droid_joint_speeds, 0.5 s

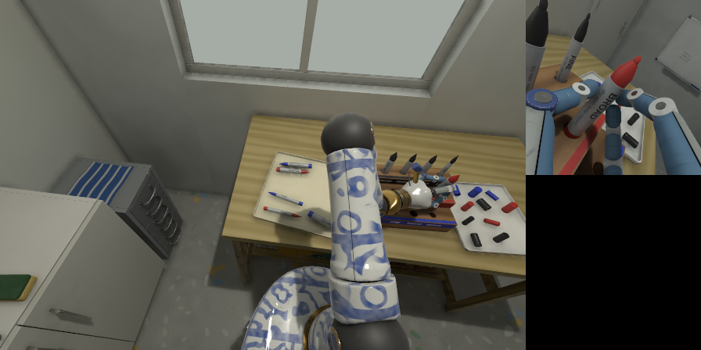R joints -12 59 -33 121 -119 65 -81, 501 -338 156, 38 -92 1, -92 -38 3, 19, tips 0 -27 147, 5 8 146, -14 8 144. Torso joints 533. Base. Camera 15 161 750, 61 8 -79, 13 -99 0

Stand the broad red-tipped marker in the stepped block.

[0.02, 0.08, 0.03, -0.04, 0.02, 0.02, 0.04, 0.98, 0.000, 0.000, 0.000, 0.000, 0.000, 0.000, 0.000, 0.000, 0.000, 0.000, 0.000, 0.000, 0.000]
